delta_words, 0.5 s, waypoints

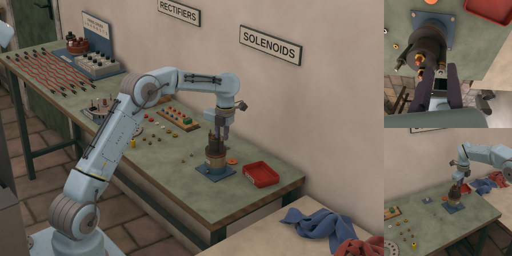R 104 915 1605, -1 100 0, 83 0 -56, 22. Camera 1080, 0 48 88, 100 1 0

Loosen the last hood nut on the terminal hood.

R left 3 up 1 away 6 ccw 36 close 16
